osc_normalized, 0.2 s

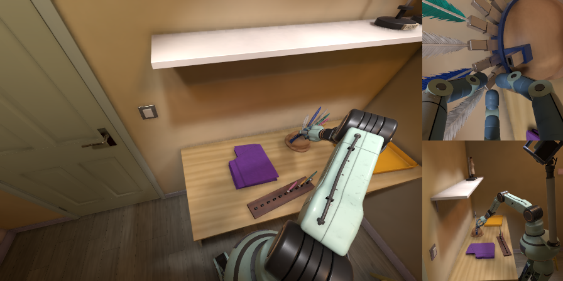R 434 -620 135, 73 -21 -65, -31 75 -58, 14, tips 0 -16 146, 12 6 146, -14 7 146. Base. Camera 42 179 834, 60 -26 -76, -40 -92 0

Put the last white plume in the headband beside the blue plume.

[-0.114, 0.029, 0.056, 0.000, 0.000, 0.000, 0.79, 0.000, -0.011, -0.003, 0.009, 0.004, 0.001, -0.010, 0.005, 0.001, 0.000, 0.000, 0.000]
